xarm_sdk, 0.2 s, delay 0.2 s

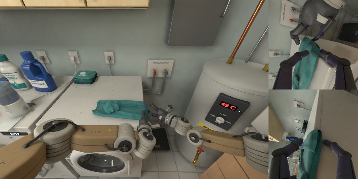R 602 -109 0, 73 67 -11, 8 -25 -96, 54, tips 0 -36 146, 0 35 147. L 508 -90 16, 87 -18 -46, -49 -25 -83, 26, tips 0 24 145, 0 -19 145. Base. Head -3 36. Camera 113 -6 493, 81 -4 -58, -5 -100 0
right.set_servo_cartesian([602.0, -109.0, 0.4, -96.8, -13.7, -45.9])
right.set_gripper_position(363)
right.move_thumb(0.0, -35.6, 146.0)
right.move_index(0.0, 34.9, 146.8)
left.set_servo_cartesian([507.8, -90.5, 15.7, -118.7, -17.8, -91.9])
left.set_gripper_position(178)
left.move_thumb(0.0, 23.6, 145.1)
left.move_index(0.0, -19.4, 144.9)
base.move(0.0, 0.0, 0.0)
head.move(-2.9, 35.6)

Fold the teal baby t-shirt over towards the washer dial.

right.set_servo_cartesian([605.6, -103.7, 0.6, -96.8, -13.7, -46.0])
right.set_gripper_position(366)
right.move_thumb(0.0, -35.9, 146.0)
right.move_index(0.0, 34.7, 146.9)
left.set_servo_cartesian([508.1, -93.8, 18.6, -118.7, -17.8, -91.9])
left.set_gripper_position(131)
left.move_thumb(0.0, 18.9, 145.0)
left.move_index(0.0, -16.3, 145.7)
base.move(-0.1, -0.2, 0.0)
